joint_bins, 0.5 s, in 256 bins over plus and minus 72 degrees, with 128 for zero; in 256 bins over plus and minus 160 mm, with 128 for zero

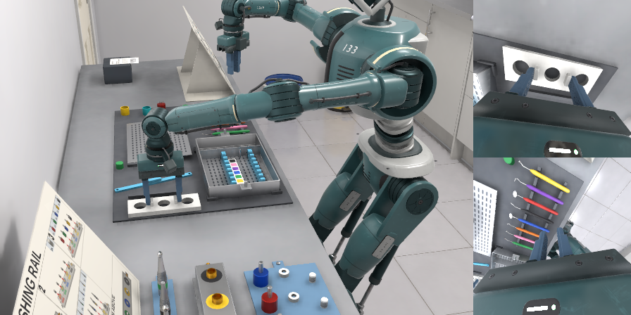R joints 112 80 -99 118 -81 99 -90, 362 -362 172, 0 0 -100, -78 -62 0, 20. L joints 92 12 -119 35 -65 76 -70, 638 195 33, 0 0 -100, 100 1 0, 67. Torso joints 389. Base. Camera 660 1443 785, -15 -88 -46, -99 17 -1

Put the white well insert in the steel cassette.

128 128 128 128 128 128 128 47 143 133 130 147 128 135 140 135 128 128 128 128
